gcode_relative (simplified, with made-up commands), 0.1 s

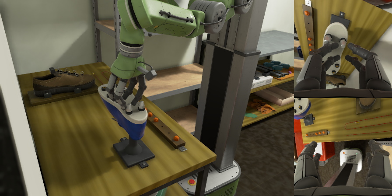R 344 -163 268, 37 32 -87, 0 -94 -34, 126, tips 18 -74 147, 18 74 147, -18 74 147, -18 -74 147. L 632 312 206, 6 -16 -99, 95 30 1, 22, tips 19 19 147, 18 -19 147, -18 -14 145, -18 14 145. Base. Camera 872 878 538, -43 -77 -47, -88 47 2

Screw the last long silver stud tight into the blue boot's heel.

T2 G91 G1 X2.2 Y1.9 Z0.1 A-0.1 B0.2 C11.0 S21.5
T2 M100 (middle) 0.0 -0.9 0.6
